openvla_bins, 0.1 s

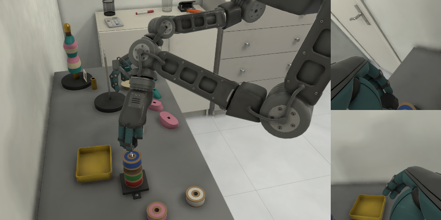R -109 -73 951, 4 100 -8, -100 4 -6, 70, tips 15 5 124, 24 88 125, 6 91 125, -10 40 66. L -91 79 789, -4 80 59, 20 -57 79, 24, tips 15 -26 124, 24 -65 125, 7 -67 125, -10 -42 56. Base. Camera 702, 0 -81 -58

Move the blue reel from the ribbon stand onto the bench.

129 135 121 128 128 128 160 128 135 128 128 125 128 128 124 128 128 128 127 133 133 114 133 128 139 25 128 128 128 128 128 128 128 128 128 128 128 128 128 128 128
